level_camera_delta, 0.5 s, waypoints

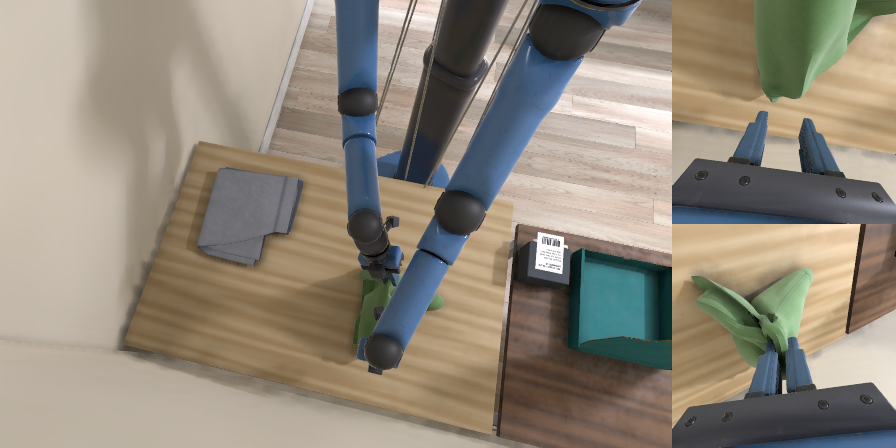R 120 1059 221, 33 89 -33, 89 -40 -21, 12. L 79 1114 39, 0 100 0, 97 0 -22, 39. Base. Camera 1280, -2 94 33, 100 2 0

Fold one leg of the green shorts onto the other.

R500499500500500500494 L501512502 B500500500
